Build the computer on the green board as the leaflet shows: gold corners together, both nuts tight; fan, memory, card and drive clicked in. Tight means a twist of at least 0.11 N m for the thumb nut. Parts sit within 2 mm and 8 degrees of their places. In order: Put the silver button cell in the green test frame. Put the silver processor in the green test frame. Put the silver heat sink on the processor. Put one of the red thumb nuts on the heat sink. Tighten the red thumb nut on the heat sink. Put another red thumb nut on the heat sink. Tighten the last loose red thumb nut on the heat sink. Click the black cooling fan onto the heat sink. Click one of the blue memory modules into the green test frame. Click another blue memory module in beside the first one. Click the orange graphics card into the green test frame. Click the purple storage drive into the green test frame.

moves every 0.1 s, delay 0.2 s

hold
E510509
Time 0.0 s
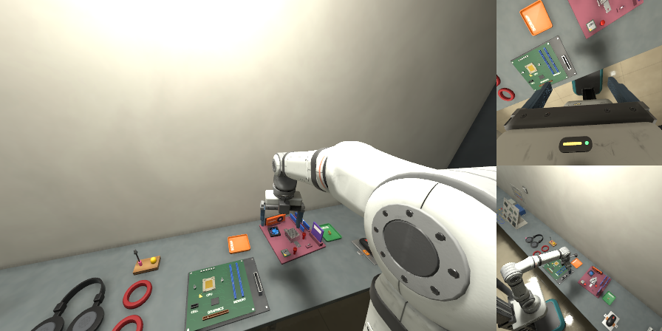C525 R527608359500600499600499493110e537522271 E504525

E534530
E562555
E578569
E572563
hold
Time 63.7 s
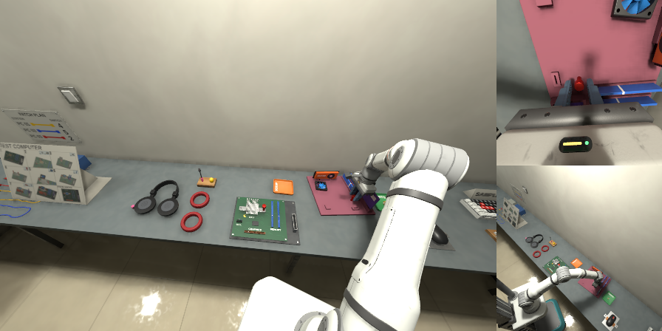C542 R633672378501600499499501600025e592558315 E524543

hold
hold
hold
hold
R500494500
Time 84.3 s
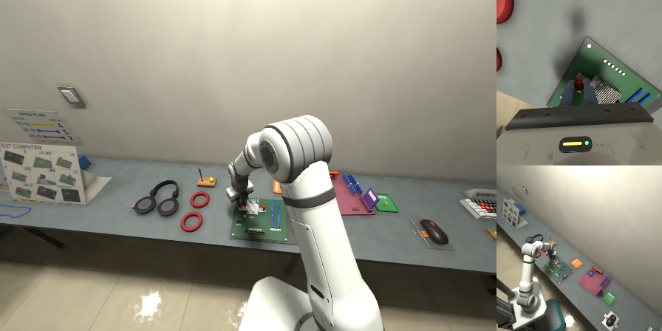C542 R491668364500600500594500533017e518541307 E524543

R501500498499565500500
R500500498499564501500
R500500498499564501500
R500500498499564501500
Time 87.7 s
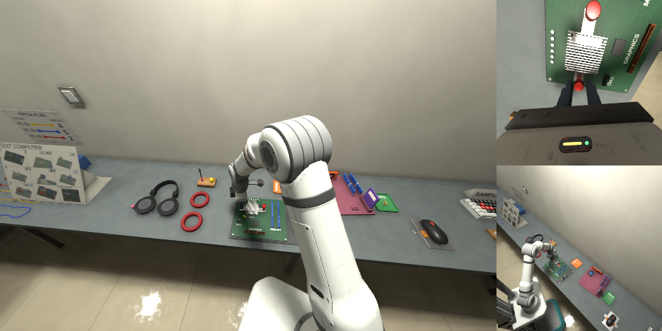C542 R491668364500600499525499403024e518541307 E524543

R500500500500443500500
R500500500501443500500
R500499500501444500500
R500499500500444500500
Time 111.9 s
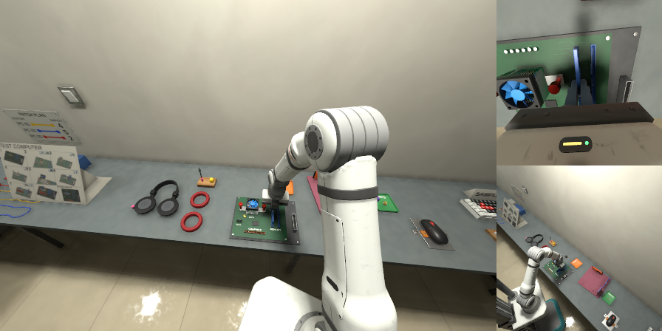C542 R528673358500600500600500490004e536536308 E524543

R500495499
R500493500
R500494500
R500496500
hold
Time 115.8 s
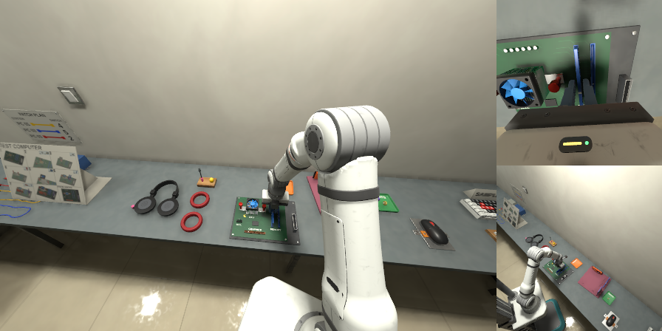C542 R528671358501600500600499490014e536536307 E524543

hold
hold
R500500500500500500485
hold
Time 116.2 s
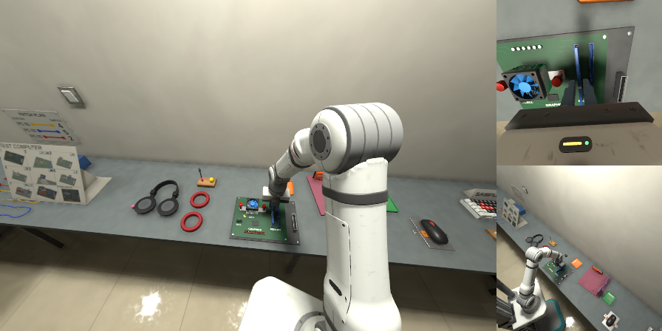C542 R528668358500600499600500490014e537533304 E524543

hold
hold
hold
hold
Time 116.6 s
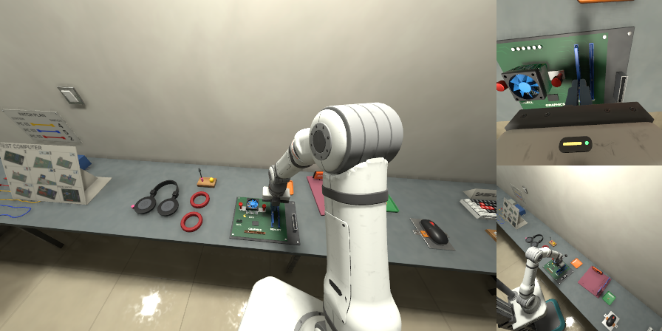C542 R528667358500600499600500490000e537533304 E524543

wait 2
R500502500
R500506500
R500511500
R500513500
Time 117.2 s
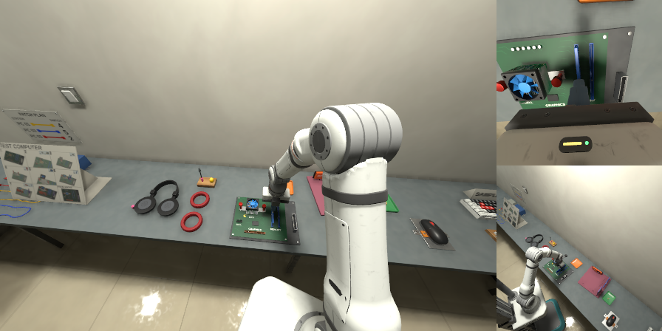C542 R528668358500600499600500490000e537534305 E524543

R500515500
R500518500
hold
hold
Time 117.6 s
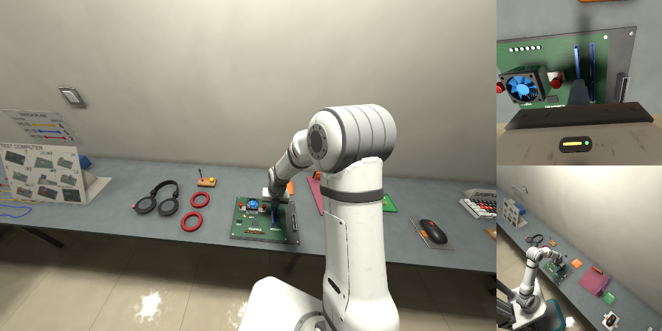C542 R528669359500600500600500490000e537535307 E524543

R500511499
R500505499
R500499499
R500494499500500499514
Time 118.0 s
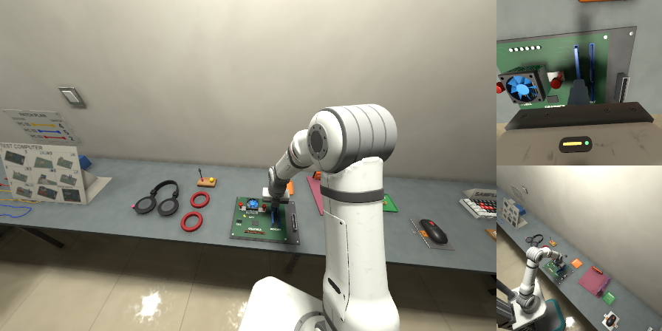C542 R528669358500600499600500490000e537534306 E524543

R500493499
hold
hold
hold
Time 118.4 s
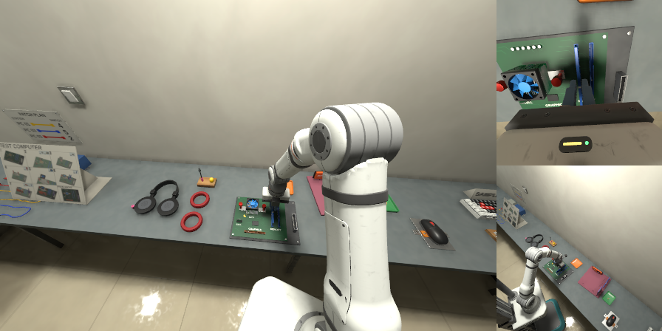C542 R528667358501600499600499490014e537533304 E524543

hold
R500502500
R500506500
R500511500
R500514500
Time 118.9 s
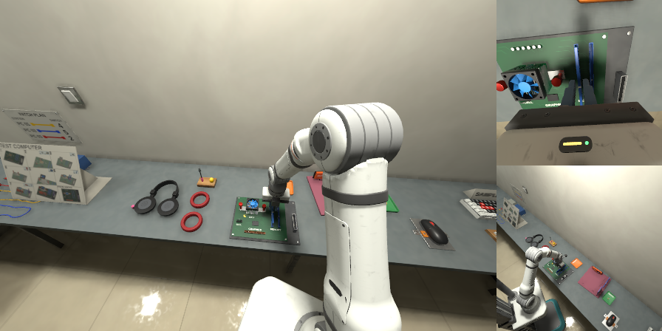C542 R528668358501600499600499490014e537534305 E524543

R500513500
R500509500
R500504500
hold
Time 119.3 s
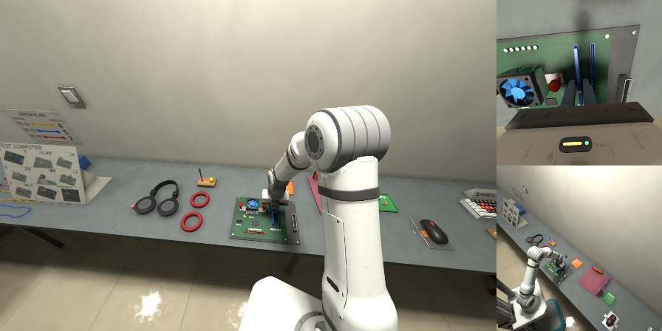C542 R528673357501600499600499490014e536536308 E524543

hold
R500500500500500500486
hold
hold
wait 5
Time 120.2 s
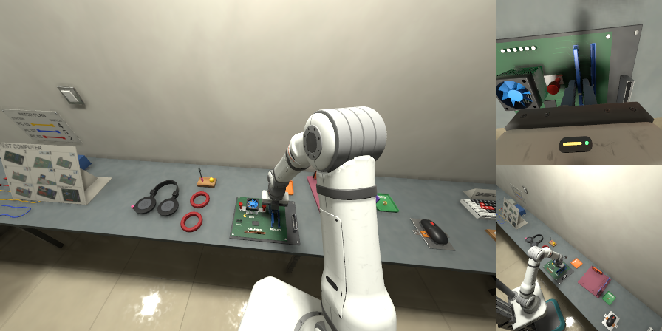C542 R528674358501600499600499490013e536537308 E524543

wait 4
R500499500
R500498500
hold
R500497500
hold
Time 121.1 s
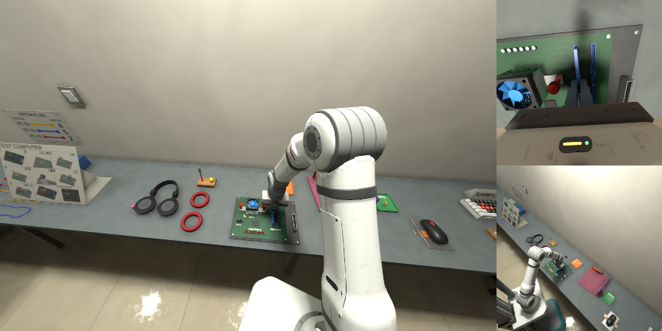C542 R528674357501600499600499490004e536537308 E524543

hold
R500497500500500500510
hold
hold
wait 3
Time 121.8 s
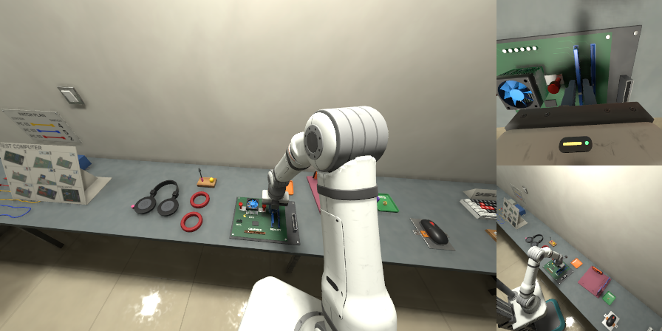C542 R528673358501600500600499490014e536536308 E524543

hold
hold
R501493500
R502484500
R509470503
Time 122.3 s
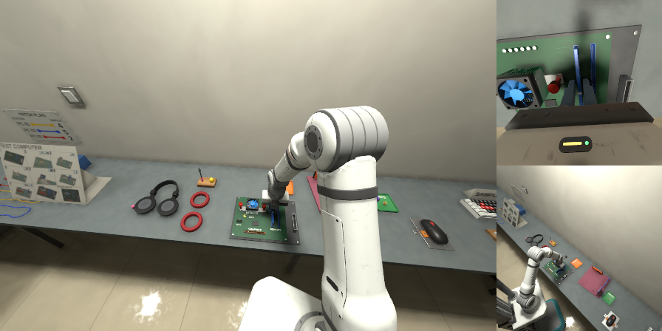C542 R528672358501600499600499490014e536536307 E524543

R518461507500499500500
R536463514
R551472519500499500500
R562486523500498500500
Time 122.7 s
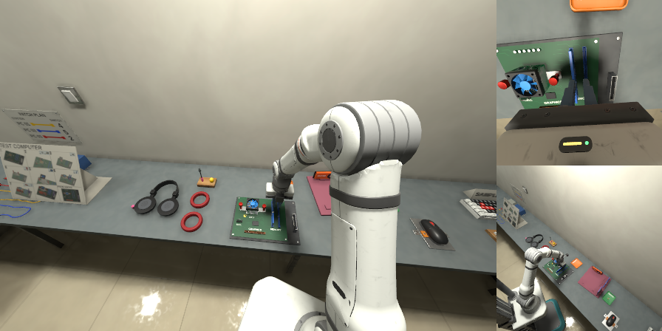C542 R533660360501600500600499491014e539531301 E524543

R565496525
R566502525500498499500
R566504525
R566504524500498499500
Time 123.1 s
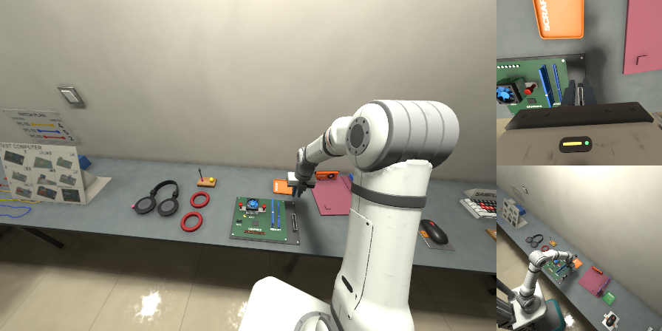C542 R558655369500600499600500493014e550531302 E524543

R566503524
R566503525500498499500
R566503525
R566503525500498499500
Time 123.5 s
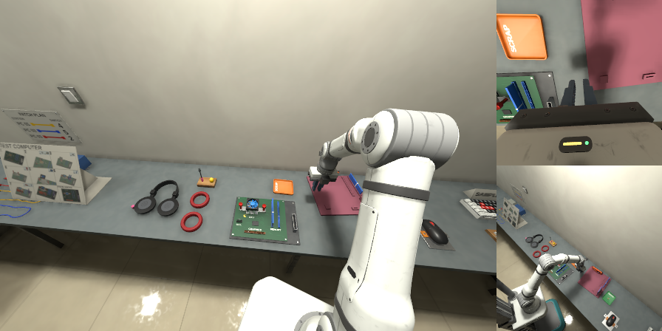C542 R584656378500600499600500495014e563538309 E524543

R566503525
R566503525500498499500
R566503525
R566503525500498499500
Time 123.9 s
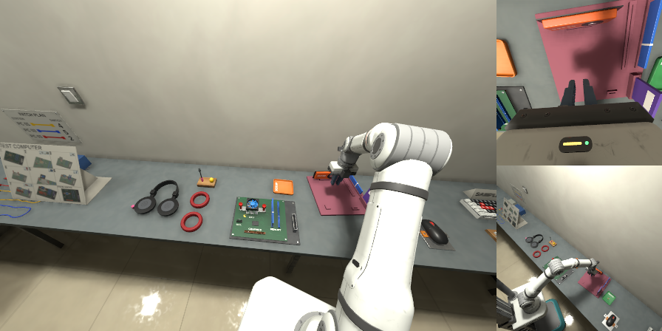C542 R615658390501600499600499498014e580553318 E524543

R564504524
R558508522501498499500
R549513519
R532516512
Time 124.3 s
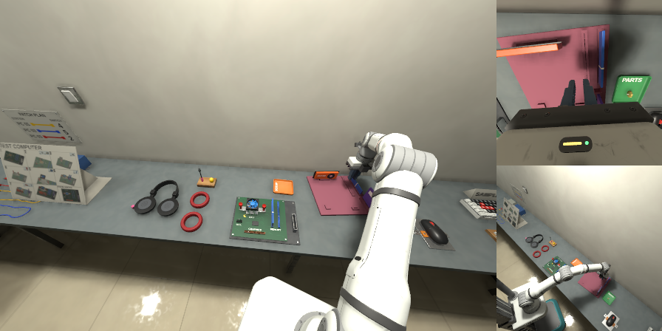C542 R638659398501600498600499500014e590567323 E524543

R515516506
R504509502
hold
R500500500500500500500
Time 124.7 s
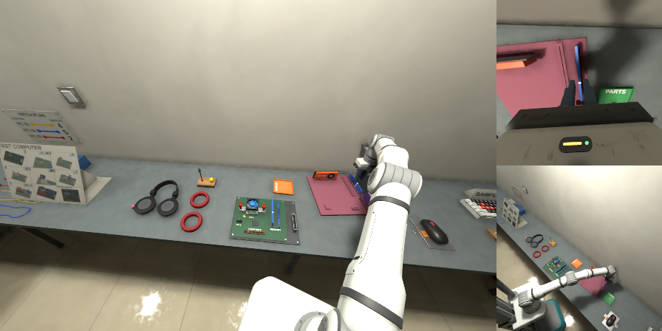C542 R649665402501600499600499501014e599585327 E524543

hold
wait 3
R500504501
R500509501501500501500
R500517501
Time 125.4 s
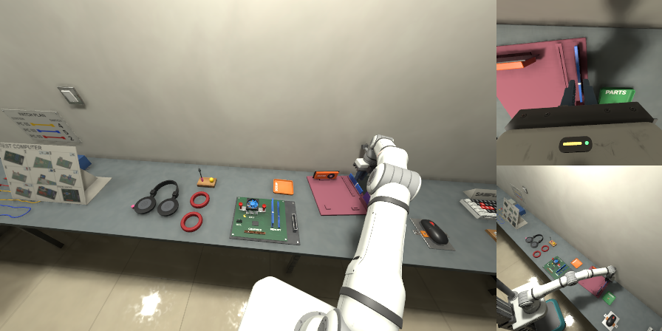C542 R649666402501600499600499501014e599586327 E524543

R500521500
R499520500500500501500
R499514500
R500507500
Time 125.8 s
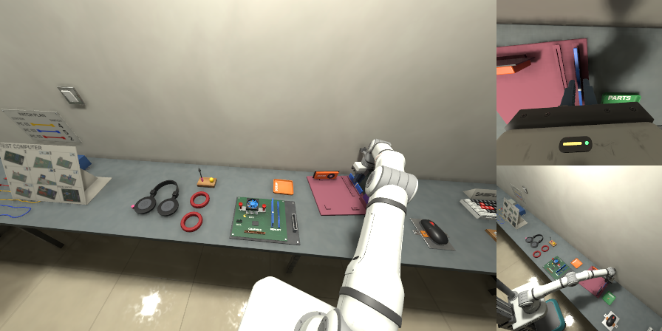C542 R649674403500600499600500501014e600591328 E524543

hold
hold
R500499499500500500485
hold
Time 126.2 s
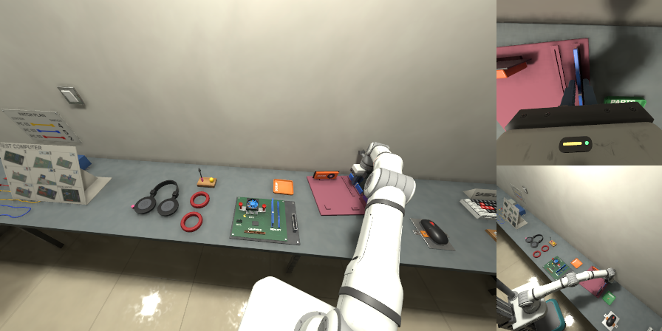C542 R649675403500600500600500501014e600592328 E524543

hold
R500500500
hold
hold
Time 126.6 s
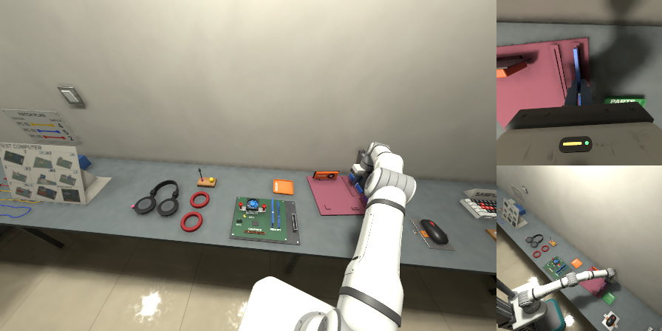C542 R649675403500600500600500501004e600591328 E524543

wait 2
R500493500
R498485499
R490472496
R479464492
R464465486500501500500
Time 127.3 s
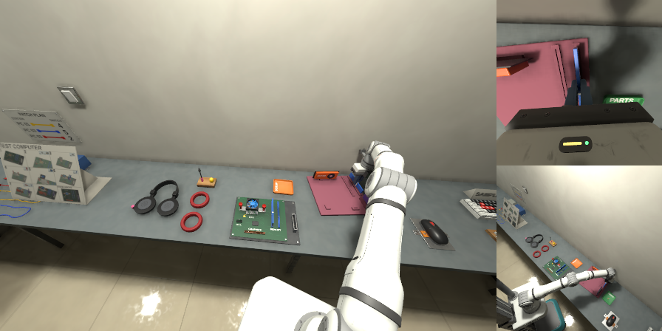C542 R649673402500600500600500501004e600590327 E524543

R451474479
R441484476500502500500
R438491474
R437497474499502500500
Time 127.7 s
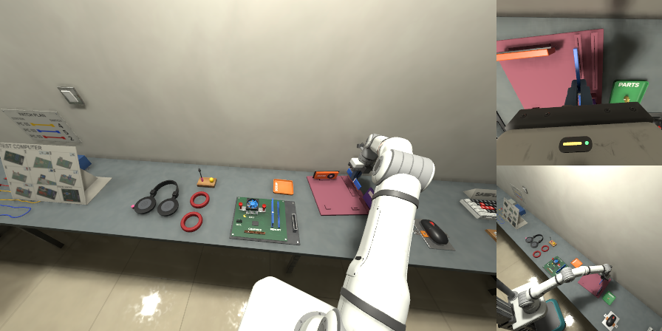C542 R633660396500600500600500500004e588562321 E524543

R437500474499502501500
R436501474
R436501474500502501500
R437501474
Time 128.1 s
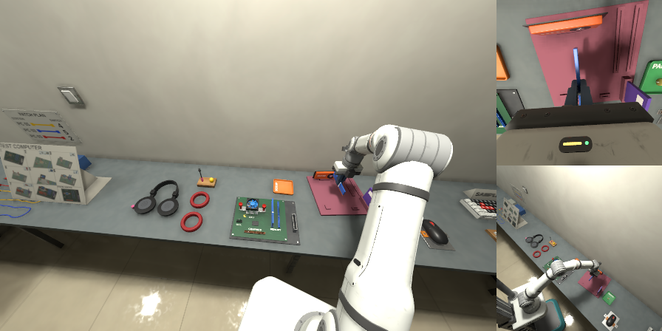C542 R611658387501600500600499497004e578550316 E524543

R437502474499502500500
R437502474
R437501474499502500500
R437501474500502501500
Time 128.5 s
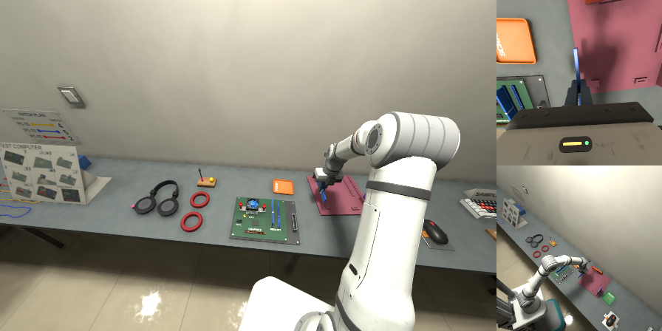C542 R585659377501600500600499495004e565539310 E524543

R437501474
R438504475500501501500
R441507476500502500500
R450513480
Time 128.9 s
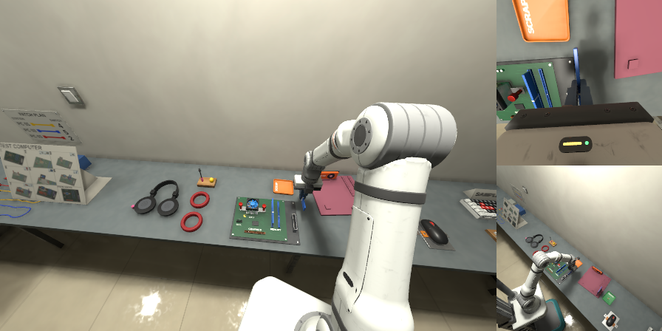C542 R556660365501600500600499493004e550532302 E524543

R461518484
R476520491499501501500
R488517496
R497510499
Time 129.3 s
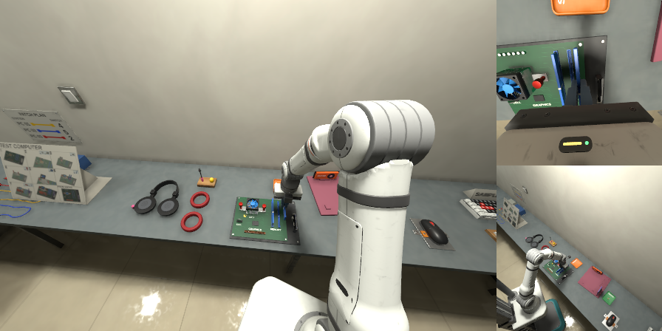C542 R538666357501600500600499491004e541532303 E524543

hold
hold
hold
hold
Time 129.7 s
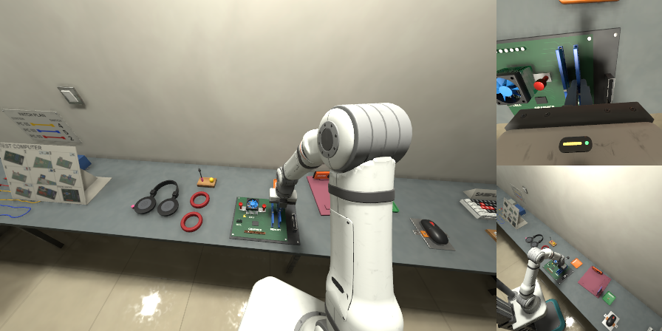C542 R536669357501600499599499490004e541534305 E524543

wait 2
R500502500
R499505500
R499507499
R500508499
R500508499
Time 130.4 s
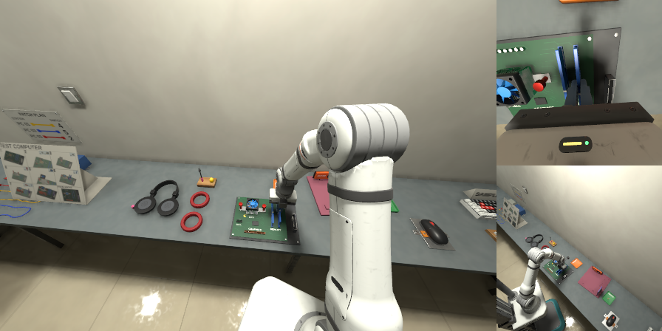C542 R536670357501600499599499490004e541534306 E524543

R500508500
R500510500501499500500
R500512500
R500515500
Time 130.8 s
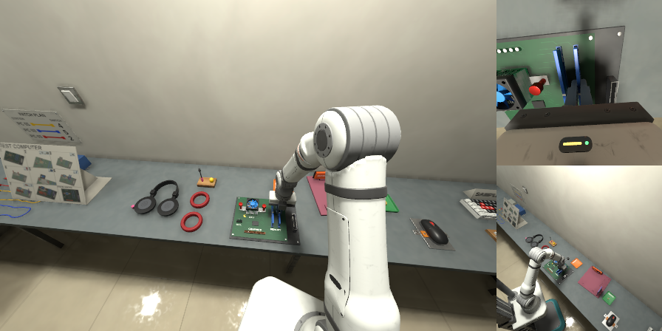C542 R536673357501600500600499490004e540536308 E524543

R500518500
hold
hold
R500512500
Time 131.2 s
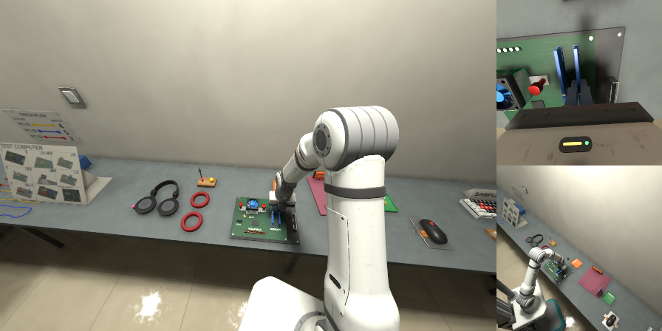C542 R536674358500600501600500491004e540536309 E524543

R500507500
R500502500
R500498500
R500497500
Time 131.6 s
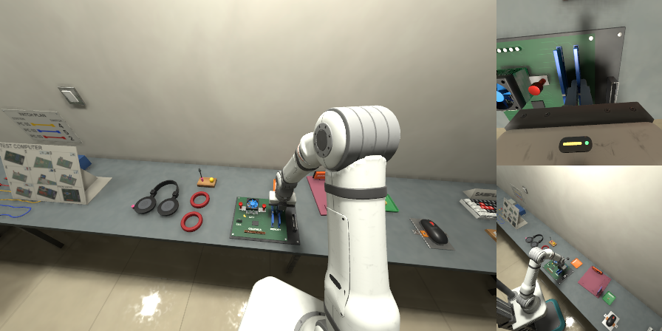C542 R536674357500600501600500491004e540536308 E524543

hold
hold
R500497500499500500510
hold
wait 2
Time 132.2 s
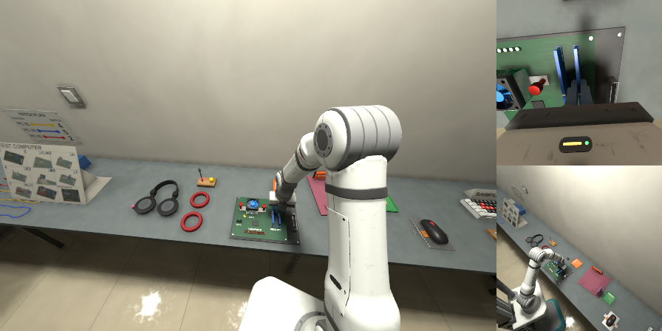C542 R536674357501600500600500491004e540536308 E524543

hold
hold
R500493500
R502485501500501500500
